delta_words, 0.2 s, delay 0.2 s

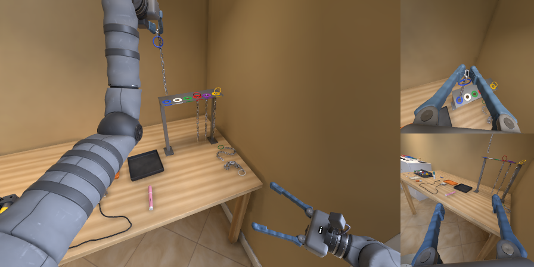R 199 484 291, -78 12 62, 56 -33 77, 124. L -160 53 731, 9 41 91, 100 0 -10, 11. Camera 702, 0 59 81, 100 0 0

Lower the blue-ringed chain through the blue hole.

L right 1 down 32 near 1 close 11
